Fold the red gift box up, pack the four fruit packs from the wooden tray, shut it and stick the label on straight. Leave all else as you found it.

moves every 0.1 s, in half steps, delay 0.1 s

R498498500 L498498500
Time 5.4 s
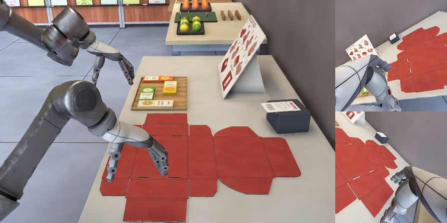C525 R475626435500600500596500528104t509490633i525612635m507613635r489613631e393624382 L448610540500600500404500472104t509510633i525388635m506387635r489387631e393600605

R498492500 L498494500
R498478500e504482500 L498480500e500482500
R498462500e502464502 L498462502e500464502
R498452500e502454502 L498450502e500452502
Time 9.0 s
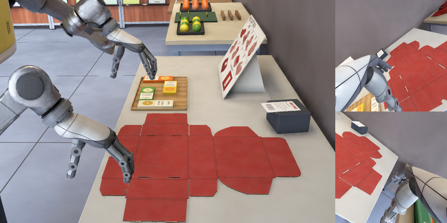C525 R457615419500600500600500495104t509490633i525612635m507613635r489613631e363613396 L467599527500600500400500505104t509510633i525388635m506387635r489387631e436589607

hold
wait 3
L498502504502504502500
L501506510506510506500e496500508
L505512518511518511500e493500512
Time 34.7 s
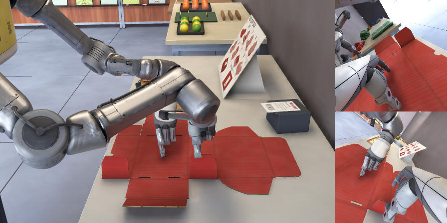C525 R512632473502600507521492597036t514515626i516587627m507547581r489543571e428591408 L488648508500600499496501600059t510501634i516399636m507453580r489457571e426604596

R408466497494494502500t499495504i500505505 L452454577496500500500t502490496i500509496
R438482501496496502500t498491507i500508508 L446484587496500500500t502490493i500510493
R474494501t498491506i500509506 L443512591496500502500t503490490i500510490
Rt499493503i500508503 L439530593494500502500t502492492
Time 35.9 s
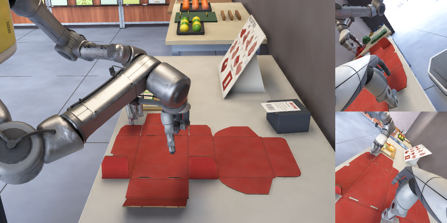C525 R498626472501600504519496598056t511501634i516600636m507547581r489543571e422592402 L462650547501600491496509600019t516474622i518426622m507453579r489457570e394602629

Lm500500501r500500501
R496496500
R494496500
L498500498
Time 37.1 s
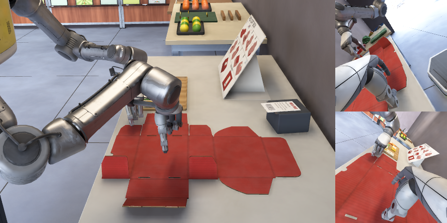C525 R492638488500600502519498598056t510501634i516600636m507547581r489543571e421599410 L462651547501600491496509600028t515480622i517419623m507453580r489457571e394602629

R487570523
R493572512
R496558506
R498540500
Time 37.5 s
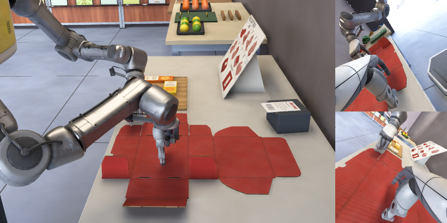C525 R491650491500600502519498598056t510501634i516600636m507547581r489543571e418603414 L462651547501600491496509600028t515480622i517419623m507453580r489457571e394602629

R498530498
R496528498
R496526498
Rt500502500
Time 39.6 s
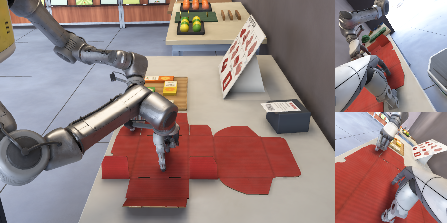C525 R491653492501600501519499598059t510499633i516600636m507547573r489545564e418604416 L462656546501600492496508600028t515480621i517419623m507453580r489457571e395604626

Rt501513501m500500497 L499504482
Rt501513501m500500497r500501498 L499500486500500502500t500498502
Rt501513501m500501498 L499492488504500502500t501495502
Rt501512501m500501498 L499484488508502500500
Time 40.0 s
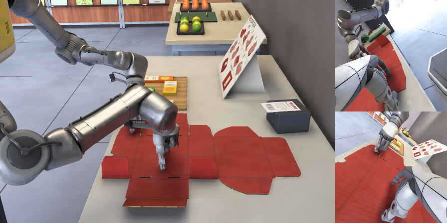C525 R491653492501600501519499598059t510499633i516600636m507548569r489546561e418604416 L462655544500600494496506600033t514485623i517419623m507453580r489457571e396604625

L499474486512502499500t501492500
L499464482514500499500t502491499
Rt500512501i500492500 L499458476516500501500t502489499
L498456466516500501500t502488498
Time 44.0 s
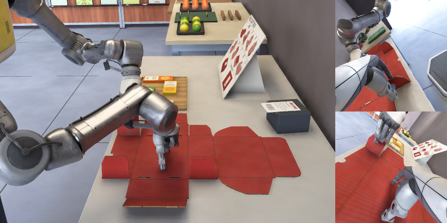C525 R491653491501600501518499598059t510499633i516600636m507548568r489546561e418604416 L460642534500600500496500600004t517464622i519435624m507453580r489457572e403604621

Rt501513501 Lt501495500i500505500
Rt501513501 Lt501495500i501505500
Rt501513501 Lt501495500i501506500
Rt501513501 Lt501495500i501506500
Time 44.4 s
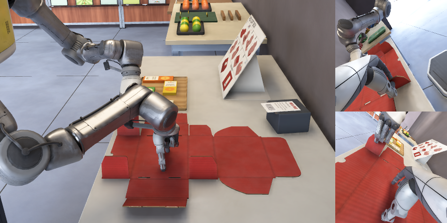C525 R491653491501600501519499598059t510499633i516600636m507548568r489546561e418604416 L460642534500600500496500600000t518458623i519441625m507453580r489457572e403604621

Rt501513501 L504496498t500496498i500505497
Rt501513501 L512492495500500498500t502485493i503514491m500500497r500500497
Rt501513501 L524488493500500496500t503476487i505522483
Rt501513501 L534484494502500494500t503473485i506524482m500500496r500500497
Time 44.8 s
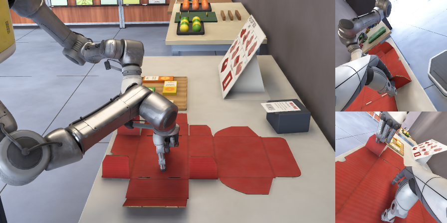C525 R491653491501600501519499598059t510499633i516600636m507548568r489546561e418604416 L463641533501600500496500600000t519456622i519443623m507453578r489457569e405604620

Rt500513501 L544484496502500494500t503473485i506525481m500500497r500500497
Rt501513501 L550488497500500492500t503473485m500500497r500500497
Rt500510501i501492501 L554492495499500490500t503473485m500500497r500500497
Rt500507500i501495500 L556500495499500488500t503473485i505525482m500500497r500499497e523500479
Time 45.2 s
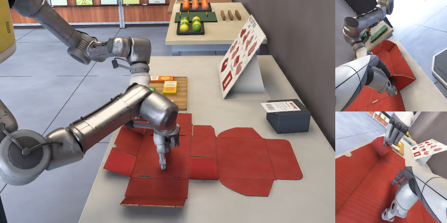C525 R491652491501600501519499598056t511502634i515599636m507548568r489546561e418604416 L473639533507600500497500600000t519456622i520443623m507453574r489457565e411602618

Rt500505500i501496500m500500502r500500501 L556512493501498488500t503473486m500500497r500499497
Ri501497500m500499503r500499503 L552522495501498488500t503473486m500500497r500499497
Rt500503501i502498501m500499504r500499504 L544530496501498490500t503473486m500500497r500499497
Ri502499501m500499504r500499504 L534534496500500492500t503473486m500500497
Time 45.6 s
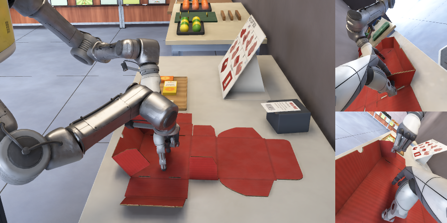C525 R491653491501600501518499598056t511502633i515599635m507547572r489545564e418604416 L483642532513599501496500600000t519456621i520443623m507453570r489455561e415602614

Rt500502501m500500504r500499503 L522530497500500494500t503473487m500499498r500499499
Rm500500504r500499503 L512524499t503473486m500499499r500498499
Rt500501500m500500503 Lt501486494i502513492r500499500
Rt500502500r500500502 Lt500500499i500500501m500501502r500501500
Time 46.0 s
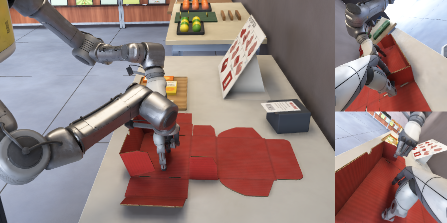C525 R491652491501600501519499598055t511502634i515599636m507547576r489544567e418604416 L486644532515599500497500600000t519457621i520444623m507450566r489453560e416602613

Rt500503500i501498500 Lt500501500i500499500m500501502
hold
Rt500502501i501499500 Lt500499500i500498500
Lt500501500
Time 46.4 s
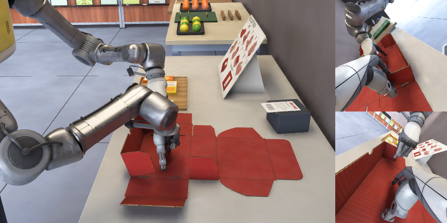C525 R491653491501600501519499598055t511502634i515599635m507547577r489544568e418604416 L486644532516599500496500600000t518459621i520442624m507451566r489455561e416603613

Lt500504500i500494500m500500503r500500501
Rt500501500i501500500m500500501 Lt499510500i499490500m500502508r500501505
Lt498511500i498490500m500502513r500501506
Rm500500501r500499501 Lt499506501m500502516r500501506
Rm500500501 Lt500501501m500499512r500501506
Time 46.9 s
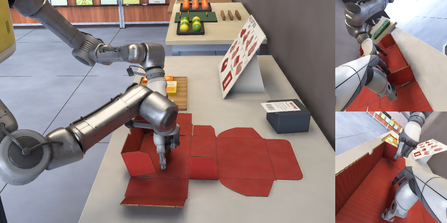C525 R491653491501600500519499598055t511502633i515600635m507547577r489544569e418604416 L487643531516599500496500600012t516470622i518431624m507453574r489456567e416603613

Lm500498511
L490500503t499503500i499496500m500499511
L490470503502500506500t499505500i499494500
L498446506500500508500t499503500i499497500m500500507
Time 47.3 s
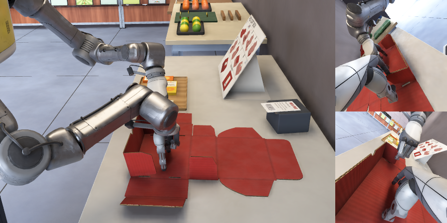C525 R491653491501600500519499598056t511502633i515600635m507547578r489543569e418604416 L486642531515599500496500600014t516470622i518428624m507452584r489457571e416602614

L512434507498500508500t499504500i499496500m500499501
Rr500500501 L531450518495500510500i500498500m500500496
L558474531491500514500t499506500i499495500m500500495
Rm500500501 L578500540489500515500t499505500i499495500m500500496
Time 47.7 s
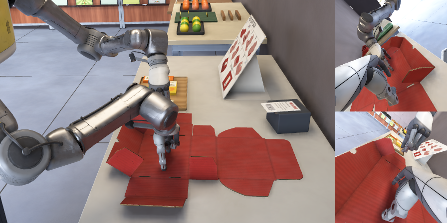C525 R491653491501600501518499598056t511502633i515600635m507547578r489543570e418604416 L490631534509600498496502600022t515475622i517423624m507451585r489457571e423595616

L586524540489498513500m500501497
L584546534492494508500m500501497
L581562524496492504500
L579570516500490500500m500501499
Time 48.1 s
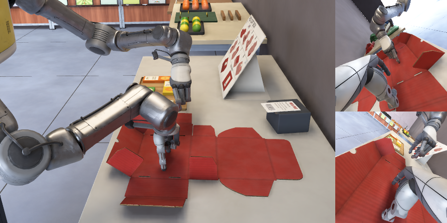C525 R491653491501600501519499598056t511501633i515599635m507547579r489543570e418604416 L509639542500600491493509599028t515479622i516419624m507452581r489457571e432592609

L579576514502490498500
L561562511502492498500
L528532505
hold
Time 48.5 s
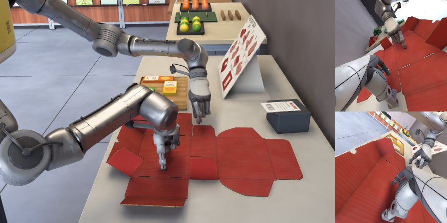C525 R491653491501600501519499598056t511502633i515599635m507547579r489543570e418604416 L521651544500600490488510599027t515479622i516419624m507453580r489457571e439590600

hold
L500500500
hold
hold
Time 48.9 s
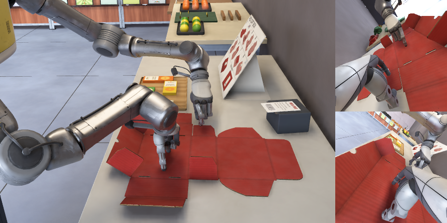C525 R491653491501600501519499598056t511502633i515600635m507547579r489543570e418604416 L521651545501600491488509599027t515479622i516419624m507453580r489457571e439590600

L514516495502504500500
L524532493502508500500
L519530489500508500500
L506516492
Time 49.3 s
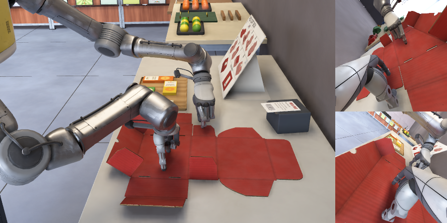C525 R491653491501600501518499598056t511502633i515599635m507547579r489543570e418604416 L524655544500600491491509599027t515479622i516419624m507453580r489457571e443588593

L497506488
L495504482
L497504480
L497502486
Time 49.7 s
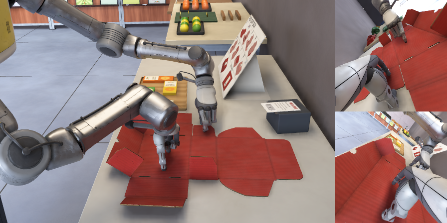C525 R491653491501600501518499598056t511501633i515599635m507547579r489543570e418604416 L524656542501600491492509599029t515481622i516419624m507453580r489457571e444588592

L497496490504500500500
L497490490508500500500
L499478488510500499500t501495501
L499468486512498501500t501494500
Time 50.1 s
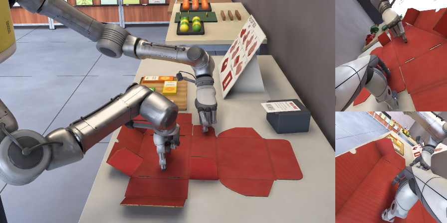C525 R491653491501600501519499598056t511501633i515599635m507547579r489543570e418604416 L524654540501600496492504600032t514484623i516419624m507453580r489457571e444588592

L497460480516500501500t501493500
L497458472518500501500t501492499
L496458462516500501500t502491498
L496458452510500501500t502490498
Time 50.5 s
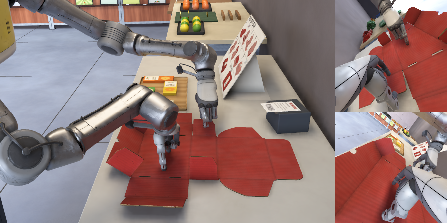C525 R491653491501600501519499598056t511501633i515599635m507547579r489543570e418604416 L524647538500600507492493599033t514485624i516419624m507453580r489457571e446585592

L493462442t502488497
L493472436496500500500t502487498
L492486430486500501500t503485498
L492502430478500499500t502485499
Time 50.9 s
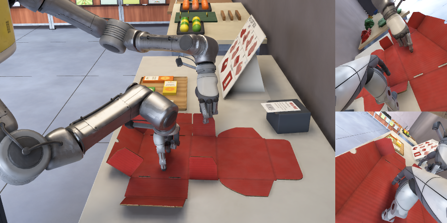C525 R491653491501600501518499598056t511501633i515599635m507547579r489543570e418604416 L523638528500600509492491599032t514484621i516419624m507453580r489457571e448584588

L491524436474500497500t502487500
L493538448474500497500t500497502
L494544460474500499500t499504503
L494544464474500497500t499507503
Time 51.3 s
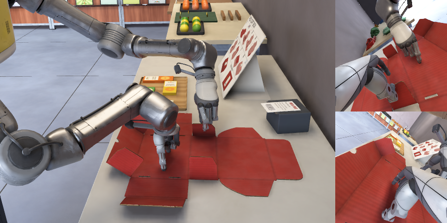C525 R491653491501600500519499598055t511502633i515600635m507547579r489543570e418604416 L522643515501600493492507599017t517469620i516419624m507453580r489457571e445589583

L495546472476500497500t499507502
L495544478480498497500t499507502
L497534488488498499500t499506501
L498522494t499505501
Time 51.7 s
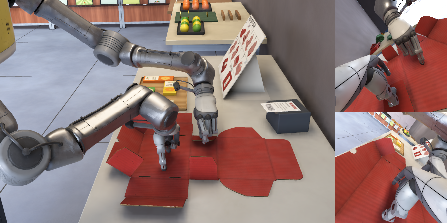C525 R491653491501600500519499598056t511502633i515600635m507547579r489543570e418604416 L521651509502597477492523597025t515477623i516419624m507453580r489457571e443593579

L500514498t499504501
L500508500t499505501
L501482510506502502500
L501454524514502501500t499505502
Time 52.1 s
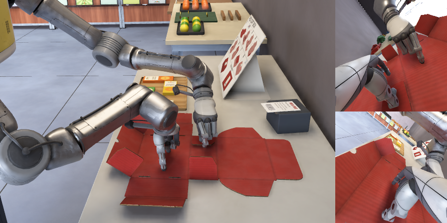C525 R491653491501600500518499598056t511502633i515600635m507547579r489543570e418604416 L521652509502597477492523597026t515478621i516419624m507453580r489457571e443593579

L504438542518500501500t499504501
L505446552518500501500t500499500i500502499
L511470552512502501500t500499500i500501500
L516490541504504502500t501492499i501507498m500500498r500499499
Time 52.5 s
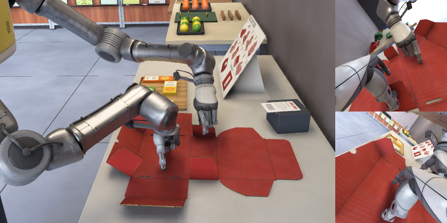C525 R491653491501600501519499598056t511502633i515600635m507547579r489543570e418604416 L522641518502599489492511599030t514482623i517419623m507453580r489457571e445589587

L520502537498504500500t500499499i500501500m500500499r500500501
L520500535498506500500t500497499i500503500m500500501r500500501
L520500537t501495500i500503501m500500501
L518500533500504500500t501496500
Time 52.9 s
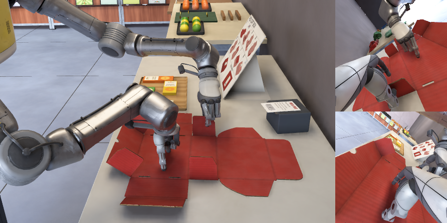C525 R491653491501600501519499598056t511502633i515600635m507547579r489543570e418604416 L527641527501599488496512599023t515477622i517424623m507453580r489457572e447585587

L511500521t501496500i501504500
L504498508500502500500t501496500
L500500500t500495499i501505498m500500499r500500499
Lt501489498i502512496m500500497r500500497
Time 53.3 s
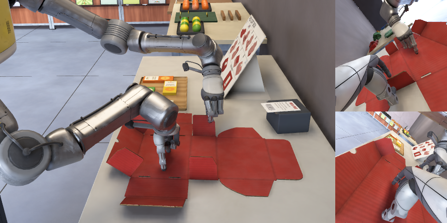C525 R491653491501600501519499598056t511502633i515600635m507547579r489543570e418604416 L528641530501599488497512599016t516472622i518427623m507453580r489457572e449583587

Lt500499501i500502501m500500501r500499500
Lt500498501i499501502m500500501r500500501
Lt500498501i499501502
Lt501495500
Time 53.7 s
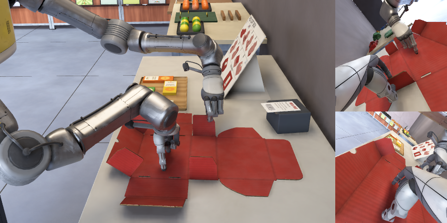C525 R491653491501600501519499598056t511502633i515600635m507547579r489543570e418604416 L528641530501599488497512599009t517468622i518432624m507453580r489456571e449583587

Lt501495500i501505500
Lt501495500i501505500
Lt501495500i501505500
Lt501495500i500505500
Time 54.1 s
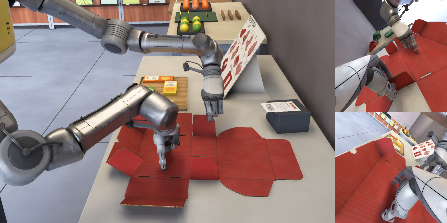C525 R491653491501600501519499598056t511502633i515600635m507547579r489543570e418604416 L528641530501599488497512599000t518462622i519438624m507453580r489457571e449584587

Lt501495500i500505500
Lt501495500i500505500
Lt500495498i501505497
Lt501485493i503515491m500500497r500500497
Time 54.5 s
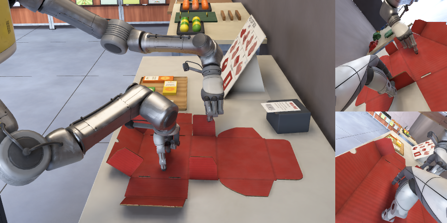C525 R491653491501600501519499598056t511502633i515600635m507547579r489543570e418604416 L528641530501599488497512599000t518457622i519442624m507453580r489457571e449583587

Lt503476487i506523483
Lt503474485i505524481m500500496r500500497
L498498498t503473486i505525482m500500497r500500497
L490492497500500496500t503473486m500500497r500500497
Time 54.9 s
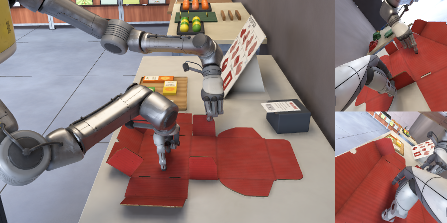C525 R491653491501600501519499598056t511502633i515600635m507547579r489543570e418604416 L528642530501599488497512599000t519456622i520443623m507453576r489457568e449584587

L480486497500498492500t503473486m500500497r500500497
L466480500501498484500t503473485m500500497r500499497
L454478502501498478500t503473485m500500497r500499497
L444482503501498472500t503473485m500500497r500499497
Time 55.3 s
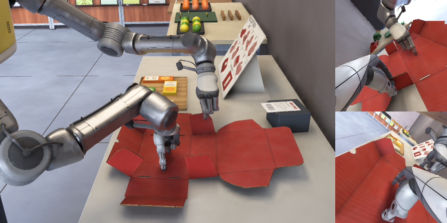C525 R491653491501600501519499598056t511502633i516600635m507547579r489543570e418604415 L523638530511599489497511599000t519456622i520443624m507453572r489456564e441590596

L438486503498496470500t503473485m500500497
L432494502498496470500t503473485m500499497r500499498
L432502502500498470500t504473485i506525481
L432514502500498470500t503473485m500499499r500498499
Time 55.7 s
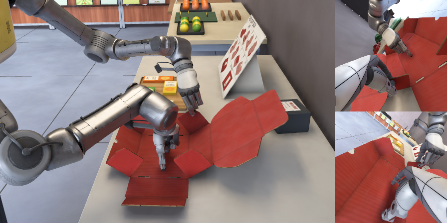C525 R491653492501600501518499598056t511501633i517599635m507547579r489543570e418604415 L512636531534594490497512599000t519456622i520443624m507452568r489455561e424600607

L436524503500498470500t503473485
L444532503501496472500t503473485
L454536502501496476500t503473485
L468536502501498484500t503473485
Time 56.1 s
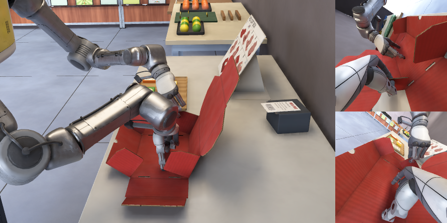C525 R491653491501600501518499598056t511502633i516600635m507547579r489543570e418604416 L501639531553584491497513599000t519456622i519443624m507452568r489453560e407609611

L482532501502500492500t503473485
L494524500502500496500t503473485
L500520502t503473485
L504518502t503473486
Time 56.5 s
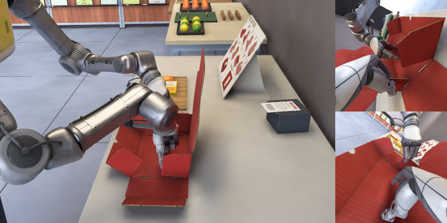C525 R491653491501600501518499598056t511502633i516600635m507547579r489543570e418604416 L499641531557581491498513599000t519456621i519443623m507452568r489453560e402611611

Lt503473486
Lt503473486
Lt503473486
Lt503473486
L502520502t503473486
L498524502t503473486
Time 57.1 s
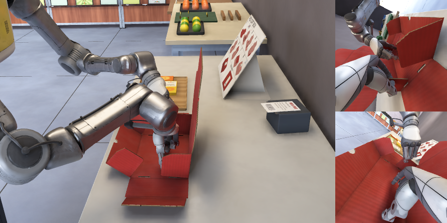C525 R491653491501600501518499598056t511502633i516600635m507547579r489543570e418604416 L499642531557581491498513599000t519456621i519443623m507452568r489453560e402611611

L498524502t503473486
Lt503473486
Lt503473486
Lt503473486
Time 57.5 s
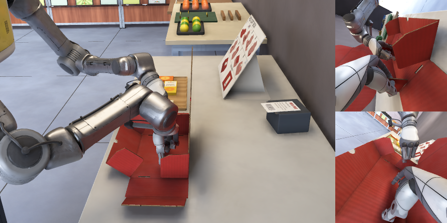C525 R491653491501600501518499598056t511502633i516600635m507547579r489543570e418604416 L497643531557581491498513599000t519456621i520443623m507452568r489453560e401612611

R498520496 Lt503473486
R496502496502504500500 Lt503473486
R496478498t501504500i500498500m500500501r500500501 Lt503473486
R492448498502502496500t501506499i500494500 Lt503473485
R484422499500500492500t501507497i500493498 Lt503473485
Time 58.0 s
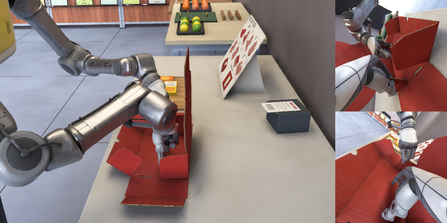C525 R490648491502600501519499598051t511506633i516597635m507547580r489543571e418603414 L499644531557582491498513599000t519456622i520443623m507452568r489453560e401612611

R474414495497498488500t502508494i500492494 Lt503473485
R467412490495498486500t502509492i500491492 Lt503473485
R461422478495498484500t502510492i500491491e480492463 Lt503473485
R452436466495496482500t502510495i501491494e468498458 Lt503473485
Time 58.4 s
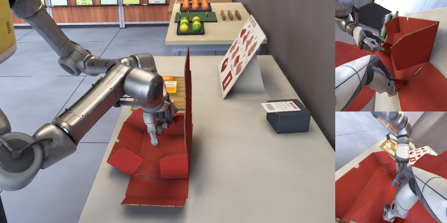C525 R484629488514599498518500598030t514519624i516583625m507547580r489543571e415601407 L499644531557582491498513599000t519456622i519443623m507452568r489453560e401611611

R443456449495496482500t502509497i501490497 Lt503473485
R437472437497498482500i501490499 Lt503473485
R430486426497498482500i501495500 Lt503473485
R432492427497498482500t501502500i501495500 Lt503473485
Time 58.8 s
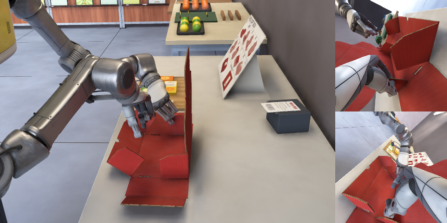C525 R471624475527596496516499599019t516526622i518574624m507547580r489543571e402601394 L499644531557582491498513599000t519456622i519443623m507452568r489453560e401612611

R453496452497498488500t500503500i500496500 Lt503473485
Lt503473485
Rt501504500 Lt503473485
R500502502498500502500t500502500i500497499 Lt503473485
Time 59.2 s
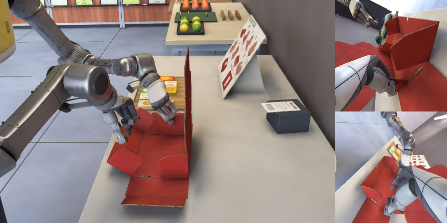C525 R467623471531595496515499599014t516529622i518570624m507547580r489543571e394600388 L498644531557582491498512599000t519456622i519443623m507452568r489453560e401612611

Rt500506498i501492497m500500498r500500498 Lt503473485
R498502500t500502500i500499500m500500501r500500501 Lt503473485
R500518500t500502500i500499500m500501500r500501500 Lt503473485
R500536500500502500500t500499501i500504501m500500502r500500501 Lt503473485
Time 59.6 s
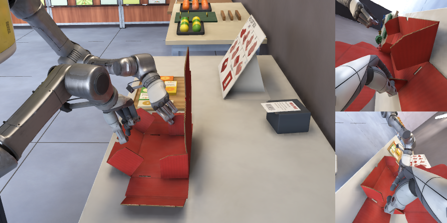C525 R468626471530595495516500599009t517532622i518567623m507547580r489544571e393601388 L498644531557582491498512599000t519456622i519443623m507452568r489453560e401612611

R500546500t500500501i500502501 Lt503473485
R500546500500502500500i500501501 Lt503473485
R498546500500502500500t500501500 Lt503473485
R498544502e479520515 Lt503473485
